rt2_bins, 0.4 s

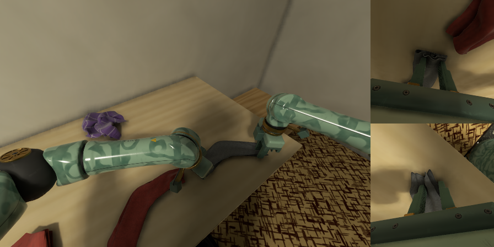R 443 -376 796, 0 0 -100, -94 35 1, 26. L 438 -138 798, 21 -33 -92, 85 53 0, 26. Base. Head -15 45. Camera 182 -21 1286, 68 -18 -71, -26 -97 0

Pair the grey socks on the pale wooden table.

0 128 128 132 128 128 128 178 128 128 132 128 130 128 179 128 128 128 128 128
